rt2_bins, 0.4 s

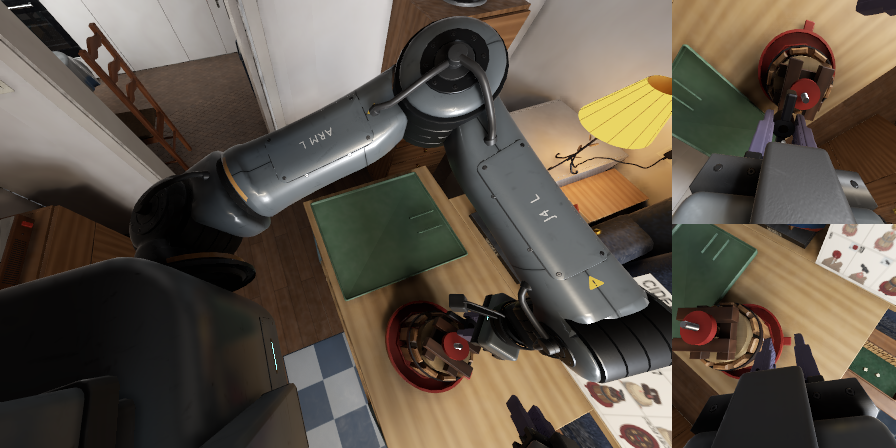R 500 -195 247, 42 44 -79, 72 -69 0, 30. L 452 -17 303, 0 0 -100, -78 -62 -1, 29. Base. Camera 180 59 824, 14 42 -90, 95 -32 0

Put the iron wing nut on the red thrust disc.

0 128 128 128 128 128 128 174 120 106 119 128 128 132 255 128 128 128
